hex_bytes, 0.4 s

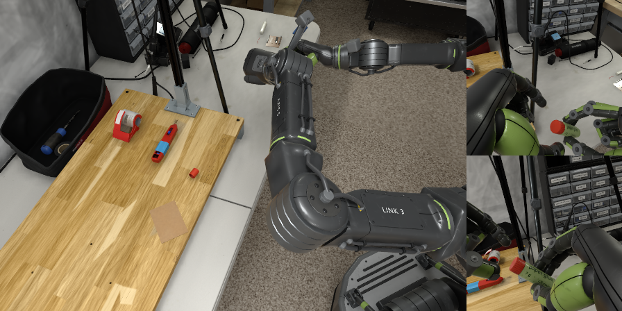R 99 644 745, -78 57 -26, -52 -34 79, 13, tips 14 33 123, 23 61 125, 6 62 125, -10 43 56, -22 42 50. L 72 597 706, 34 76 56, 86 -1 -51, 33, tips 15 -14 124, 15 -80 125, 6 -44 74, -10 -40 66, -22 -39 59. Camera 1658, -3 80 60, 100 4 0

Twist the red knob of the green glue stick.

800800800800800800FFF80080080080080080080080080080080080080080080080480E818800800800A78800800800800800800800800800800800800800800800
